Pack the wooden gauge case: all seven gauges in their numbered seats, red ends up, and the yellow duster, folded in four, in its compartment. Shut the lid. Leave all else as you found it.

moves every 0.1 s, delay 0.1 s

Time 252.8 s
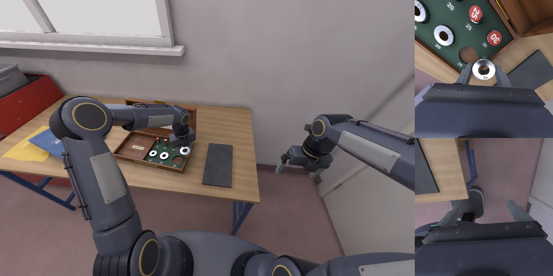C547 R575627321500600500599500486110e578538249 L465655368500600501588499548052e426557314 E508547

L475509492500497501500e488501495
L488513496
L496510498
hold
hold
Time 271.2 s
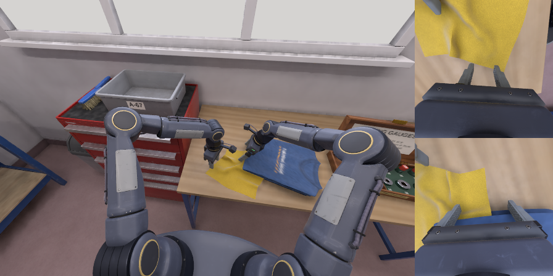C547 R544668378464591518545500589110e587572304 L505666358503600499447501415046e434577332 E508547

L511510501501509502500
L506513501
L505513499
L501509492500496499500
L498503485500493500500
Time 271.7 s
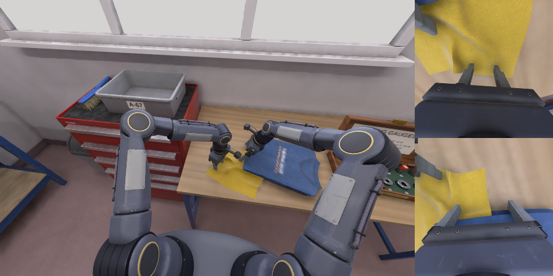C547 R544668378464591518545500589110e587572304 L510671359500600500438500422046e442581335 E508547

L496501481500492500500
L496501481500492500500e496495497
L495501480500492500500e496496497
L496500483500492500500
L498493489500492500500
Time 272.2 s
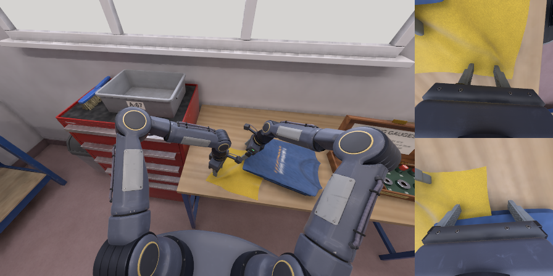C547 R544668378464591518545500589110e587572304 L508671350500600501449500414045e440578334 E508547

L501485498500494500500
L506481510500496500500
L509484518
L510488519
L508492515
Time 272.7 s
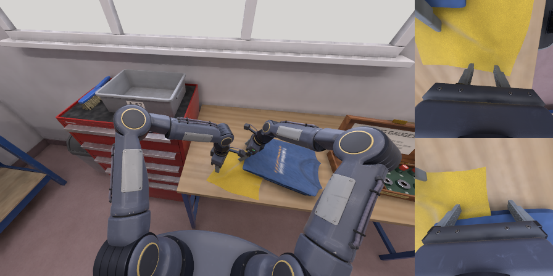C547 R544667378464591518545500589110e587572304 L511665354500600500456500410046e441575332 E508547

L505495509
hold
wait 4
R499500500
hold
R499499499
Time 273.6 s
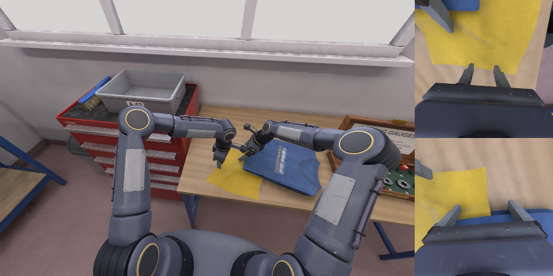C547 R544667378464591518545500589110e587572304 L513663357500600500456500410046e444576333 E508547

hold
R499499499
L500500500
L502503502
L504507505500501500500
L505511506500502500500
L505512506500502500500
